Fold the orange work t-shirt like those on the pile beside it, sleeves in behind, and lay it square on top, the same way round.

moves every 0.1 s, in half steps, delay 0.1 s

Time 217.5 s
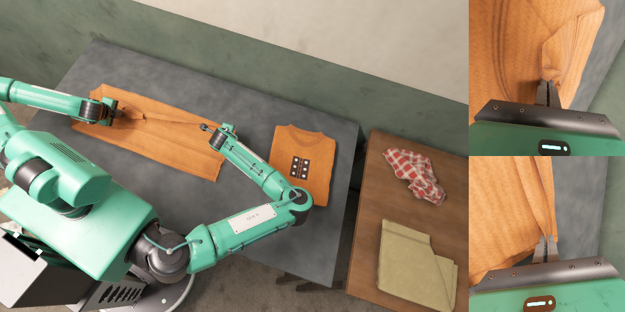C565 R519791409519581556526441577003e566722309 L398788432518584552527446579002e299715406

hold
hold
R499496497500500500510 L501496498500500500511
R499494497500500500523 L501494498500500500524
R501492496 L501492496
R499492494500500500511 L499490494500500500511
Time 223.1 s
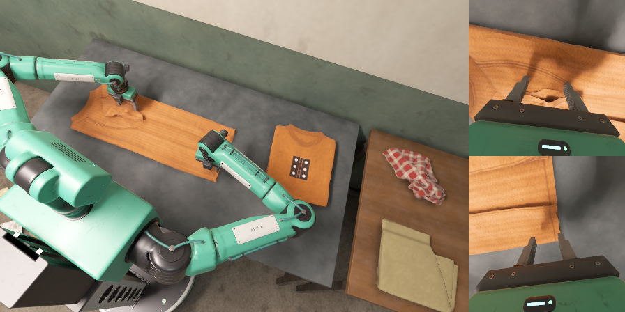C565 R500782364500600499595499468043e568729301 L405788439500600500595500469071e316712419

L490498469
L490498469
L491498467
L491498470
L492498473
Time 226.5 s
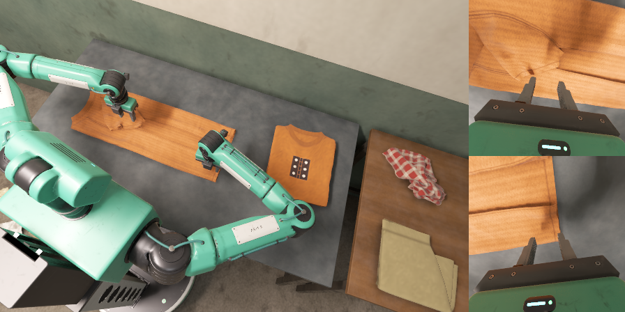C565 R500782364501600499595499468043e568729301 L418769415500600499595500468044e329706426

R499498497 L583496502
L562498501e570494521
L534498499
hold
hold
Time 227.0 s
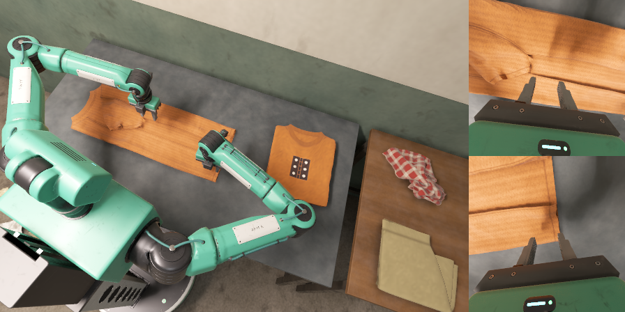C565 R500782364500600499595499468043e568728301 L435769416500600499595500468044e344705431

hold
hold
hold
L517498499502500501500
R499500497 L536498500
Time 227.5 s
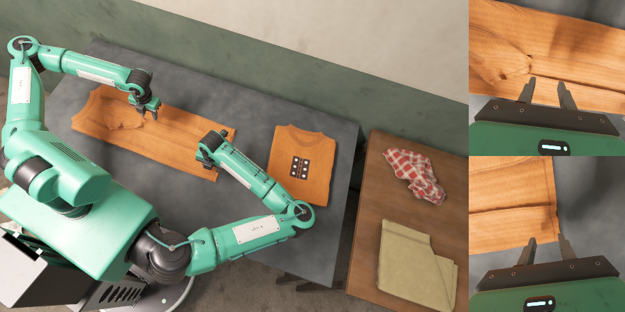C565 R500782364501600499595499468043e568728301 L436769416500600500595500468044e346705431

R499502497 L557500502
R499504497 L571500502
R499504497 L583500502
R498504496502500501500 L590502502
R498502496 L592504499
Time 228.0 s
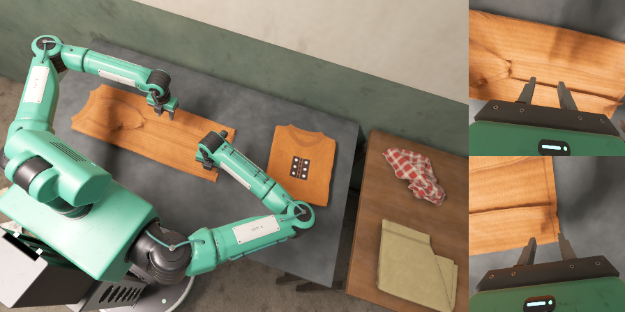C565 R500783363500600500595500468043e568729300 L457769417499600500595501468044e366706434

R498502496e500504500 L590504498e593502498
R497504498 L590506498e591502494
R497504498 L588506499
R499504497 L585508495
R498504496 L584510494
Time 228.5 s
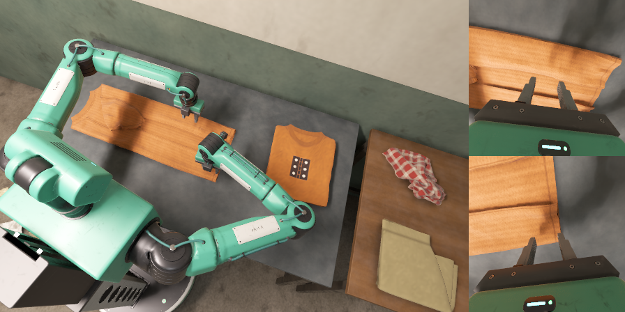C565 R500785363500600500595500468043e568730300 L481772417499600500595501468044e391707431

R497502498 L582512492
R497504498501498498500 L580514491
R497504498 L579526490
R497504498 L576536491503500499500
L569542491
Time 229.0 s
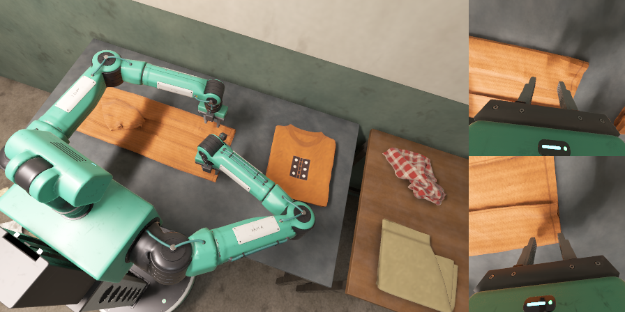C565 R500786363501600500595500469043e567730300 L504778414499600500595501468044e413712423

R497502498 L562540491
R497502498502500501500 L546534492
L529524496
R498498499500500500500 L514512497
hold
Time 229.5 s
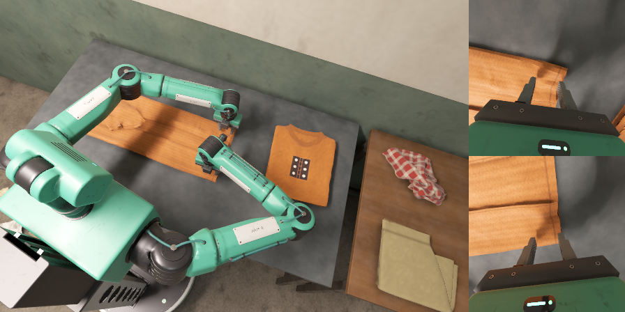C565 R500787362500600501595500469043e567731299 L516787413499600500595501468044e424717416

R497498501
hold
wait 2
R496498499 L496498499
R494498501 L493498500
hold
